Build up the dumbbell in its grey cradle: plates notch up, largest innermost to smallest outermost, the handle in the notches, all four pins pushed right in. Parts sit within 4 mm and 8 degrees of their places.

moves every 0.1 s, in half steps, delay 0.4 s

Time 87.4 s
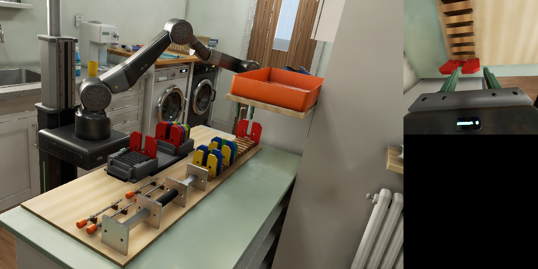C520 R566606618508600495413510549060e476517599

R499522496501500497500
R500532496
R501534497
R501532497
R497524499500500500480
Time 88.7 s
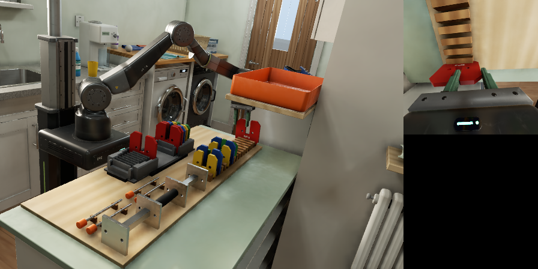C520 R564617618509599495413510549049e478519600

R490482502
R481462507
R475426512
R471398513
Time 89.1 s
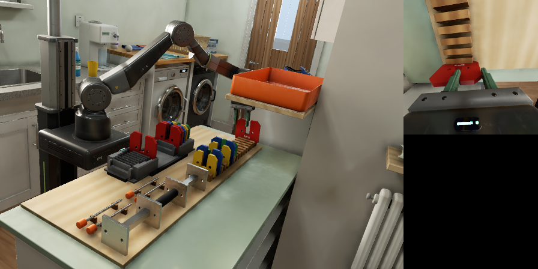C520 R565617618509600496413510549049e478519600

R468386512499500498500
R465390509
R454402492
R440416471501500497500
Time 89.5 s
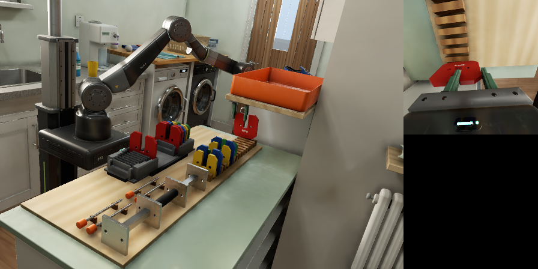C520 R560604621508600496413509549049e471512599

R428440446
R422464431500500500500
R422482423
R423492420
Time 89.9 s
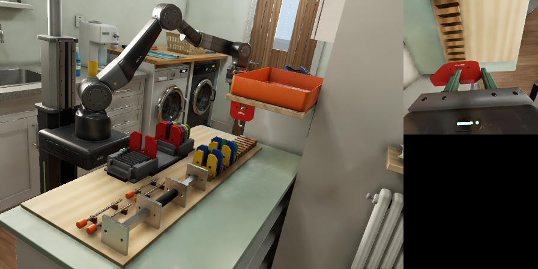C520 R550584619507600496413508549049e460501595

R422494418500500500500
R420492419
R420492419500500500500
R421492421
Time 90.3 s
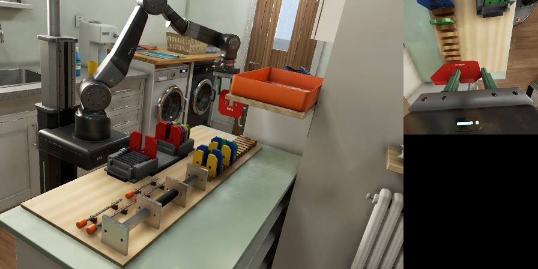C520 R533580603506600497413507549049e445489584

R423492420498500501500
R423494420
R423494420500500500500
R422492418
